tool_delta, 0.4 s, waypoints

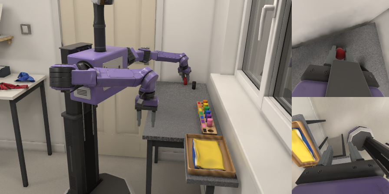R 14 543 1099, 0 100 0, -99 0 11, 50. L 344 669 2181, 24 90 36, 83 0 -56, 29. Base. Camera 1515, 1 36 93, 100 -2 0

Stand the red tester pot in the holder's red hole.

R500500500 L496504466499500501496 B500500500
